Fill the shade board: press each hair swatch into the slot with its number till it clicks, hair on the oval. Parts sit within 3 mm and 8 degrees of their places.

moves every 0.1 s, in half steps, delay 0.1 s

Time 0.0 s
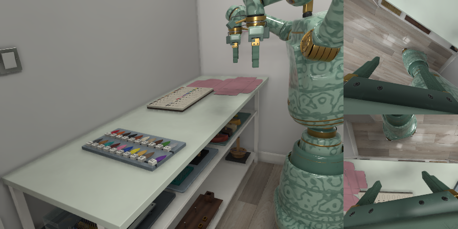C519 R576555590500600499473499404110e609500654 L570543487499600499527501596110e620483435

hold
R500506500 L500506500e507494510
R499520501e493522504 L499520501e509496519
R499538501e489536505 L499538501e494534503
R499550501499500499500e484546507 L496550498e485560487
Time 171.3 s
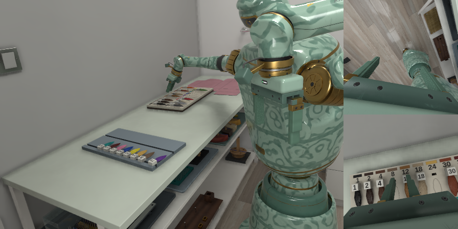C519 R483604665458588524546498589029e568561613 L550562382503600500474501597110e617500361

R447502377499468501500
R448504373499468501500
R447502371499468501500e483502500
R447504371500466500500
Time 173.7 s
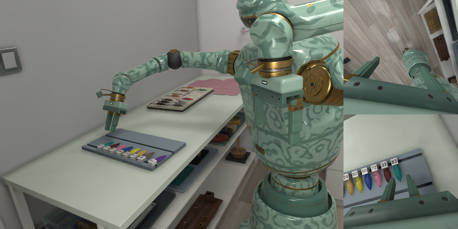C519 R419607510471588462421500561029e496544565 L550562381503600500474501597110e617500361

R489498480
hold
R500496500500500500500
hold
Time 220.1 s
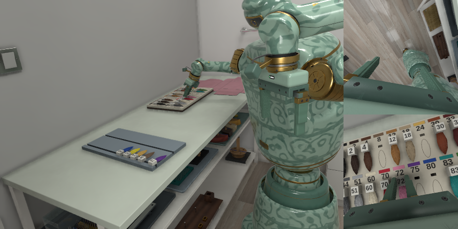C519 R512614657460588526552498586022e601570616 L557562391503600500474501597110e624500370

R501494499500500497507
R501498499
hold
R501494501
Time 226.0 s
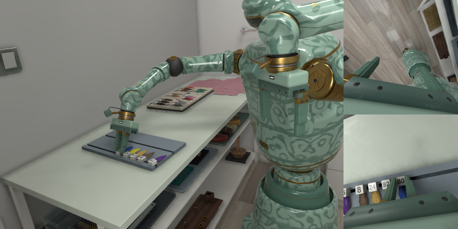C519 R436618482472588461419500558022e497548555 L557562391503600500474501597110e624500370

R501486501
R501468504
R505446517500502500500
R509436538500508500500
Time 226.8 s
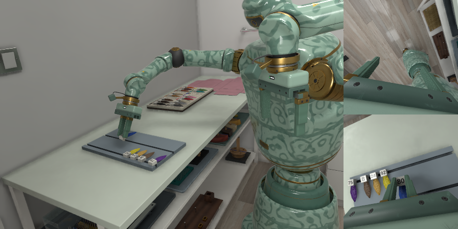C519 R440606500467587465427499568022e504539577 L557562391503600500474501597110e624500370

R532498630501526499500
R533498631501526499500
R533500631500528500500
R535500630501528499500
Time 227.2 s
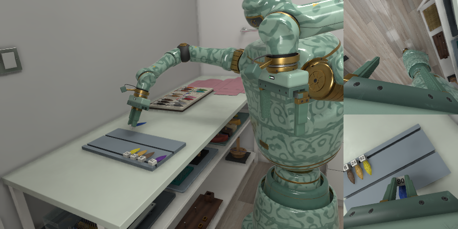C519 R446605528461588471441500581022e517539597 L557562391503600500474501597110e624500370

R539500628501526499500
R542498628501526499500
R543498627500528500500
R545500626500528500500
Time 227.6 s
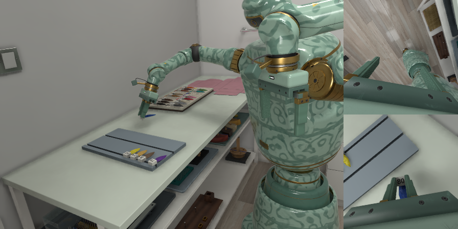C519 R454604555456588480458500591022e536544613 L557562391503600500474501597110e624500370

R548500626500526500500
R551500626501526499500
R552498624500528497500e596548525
R555498622500528497500
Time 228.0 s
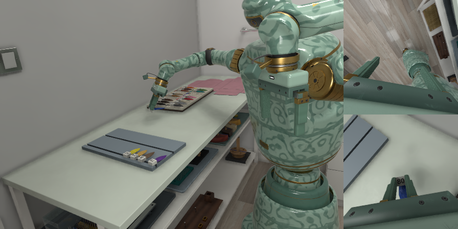C519 R464604581453588489476500597022e556554621 L557562391503600500474501597110e624500370

R558500622500526500500
R561500622501528499500
R562498620501528499500e578534498
R565498620501528499500
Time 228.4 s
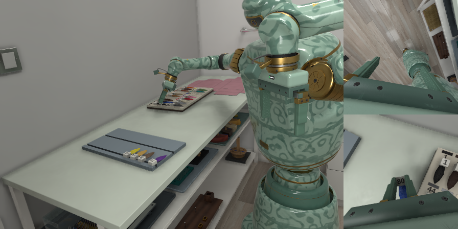C519 R477604606452588498496501600022e575562622 L557562391503600500474501597110e624500370

R566500619500528500500
R569500619501528499500e565512490
R572498616501526499500e558510489
R573498615501526499500e554510487
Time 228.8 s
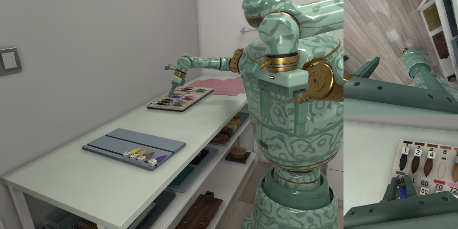C519 R491603630453588507516500599022e589566620 L557562391503600500474501597110e624500370

R576498615500528500500e548506487
R578498614500528500500e540500490
R581498611501528499500e537498490
R581500608501528499500e528500492
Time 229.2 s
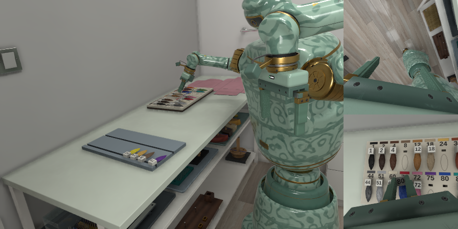C519 R507603654455588516534501594022e598567618 L557562391503600500474501597110e624500370

R574502601501526499500e519498493
R564508588501522499500e509498497
R542518559500514500500
R521524527
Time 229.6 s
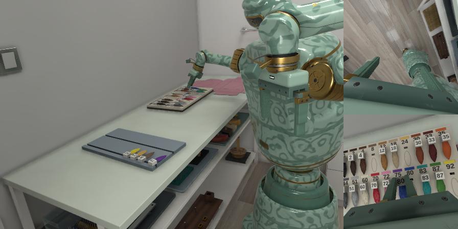C519 R522604674459588523550500587022e601567617 L557562391503600500474501597110e624500370

R507518510503502500500
hold
hold
hold
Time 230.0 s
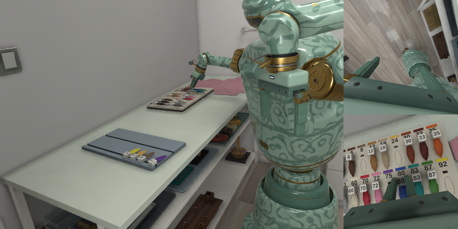C519 R523607676459588525551500586022e601568617 L557562391503600500474501597110e624500370

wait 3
R501508501501502499500
R501516501503502497500
R500518500
R500514500
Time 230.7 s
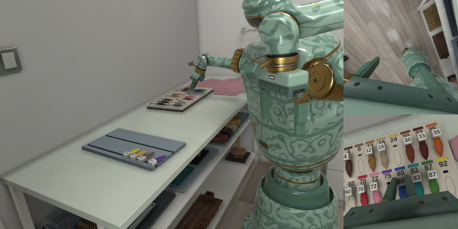C519 R523609676460588526552498585022e601569616 L557562391503600500474501597110e624500370

R501512501
R501514501
R500518500
R499520499
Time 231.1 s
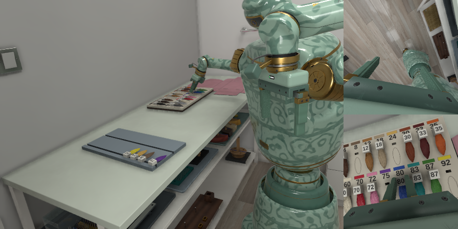C519 R523613676460588526552498585022e601570616 L557562391503600500474501597110e624500370

R500524500
R500532500e497520494
R500534500
hold
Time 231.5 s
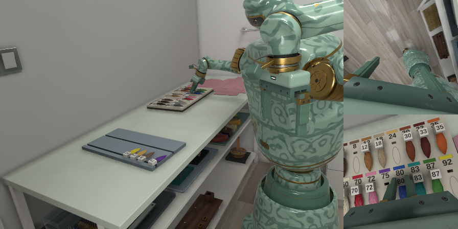C519 R523613676460587528552497585022e601571616 L557562390503600500474501597110e624500370

hold
R500522500
R500512500
R500502500
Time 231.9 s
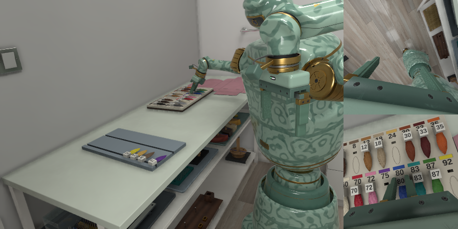C519 R523613676460588527552498585022e601571616 L557562391503600500474501597110e624500370

R499494499499500499500
R499492499
hold
hold
R499492499499500499510
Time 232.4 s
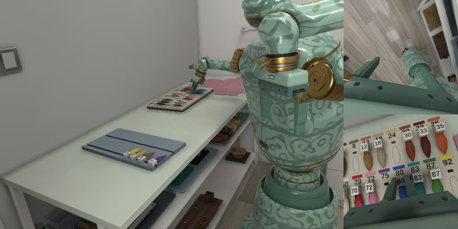C519 R523613676460588527552498585022e601570616 L557562391503600500474501597110e624500370

R499492499499500499507
hold
hold
R503498500500500500500
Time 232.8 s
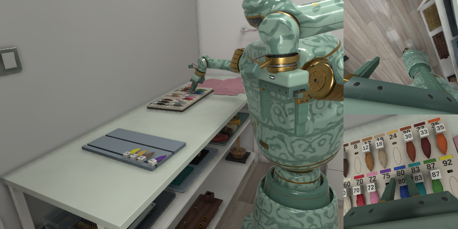C519 R523612676461588526552498585029e600570616 L557562391503600500474501597110e624500370

R503486500
R500472497
R486456483500496500500
R470450462500490500500e493486507
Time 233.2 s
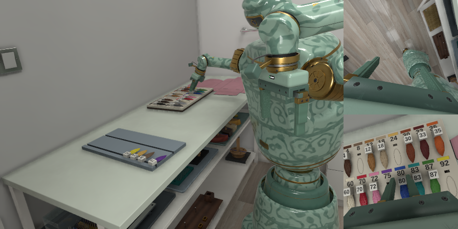C519 R522607674460588526551498586029e601567617 L557562391503600500474501597110e624500370

R448466434500482500500
R430490412500476500500
R422502400500474500500e472502508
R422504398500474500500e467502509
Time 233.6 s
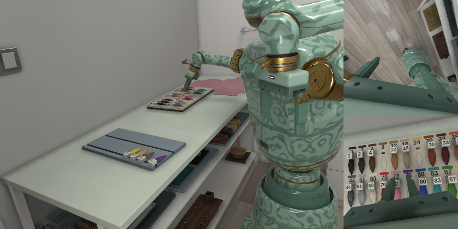C519 R508603658457588520537497593029e597566618 L557562391503600500474501597110e624500370

R422502395499472501500e463500510
R425502395499472501500e453498512
R429502394499474501500e450494511
R431500392499474501500e449494510
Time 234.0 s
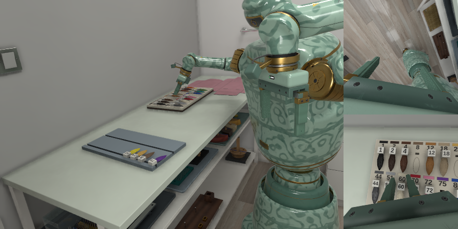C519 R492604635454588511518498598029e589566621 L557562391503600500474501597110e624500370

R435500391499472501500e443490510
R438500388500472500500e439488508
R441502385499472499500
R444498385499472501500
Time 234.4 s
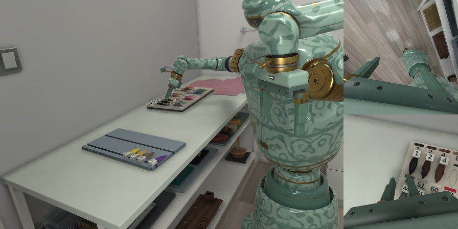C519 R478605611453588501498498600029e575563622 L557562391503600500474501597110e624500370

R448500384499474501500
R449500383499474501500
R452502383500472500500
R456500381500472500500
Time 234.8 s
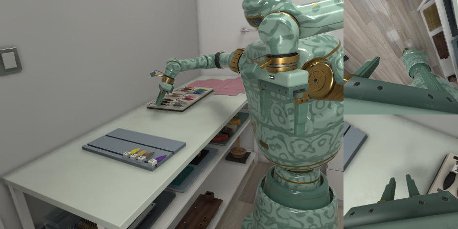C519 R467605587453588491479498598029e559555622 L557562391503600500474501597110e624500370

R459500379499474501500
R462500379497474500500
R466502377499474499500
R468500376500474500500
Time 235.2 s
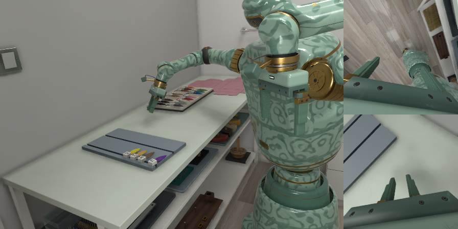C519 R459606561456588482461499592029e539546615 L557562391503600500474501597110e624500370

R472500375499474501500e415468445
R476500373499474501500e418468437
R479500374499474501500
R481500372499474501500
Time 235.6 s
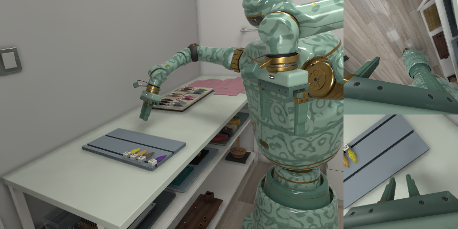C519 R454606534461588474444499583029e521540602 L557562391503600500474501597110e624499370

R481500372499474501500
R483500372499474501500
R485498371499474501500e439492406
R485498374500474500500
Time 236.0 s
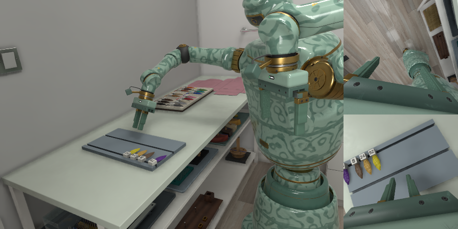C519 R451607507466588467429500571029e507539584 L557562391503600500474501597110e624499370

R486498384500476500500
R491498395497480500500
R495498425497486500500
R497498453499490501500
